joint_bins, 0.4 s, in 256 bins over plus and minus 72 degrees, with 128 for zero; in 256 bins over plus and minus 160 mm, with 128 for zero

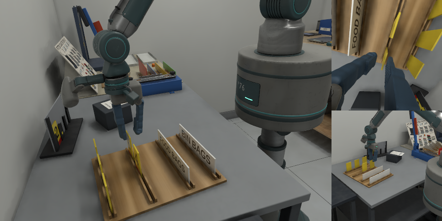R joints -12 55 83 1 41 96, 655 131 91, 0 1 -100, 100 9 0, 26. Torso joints 332. Base. Camera 700 734 437, -25 -87 -43, -95 30 -7

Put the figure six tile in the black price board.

128 130 128 128 126 128 74 128 128 128 128
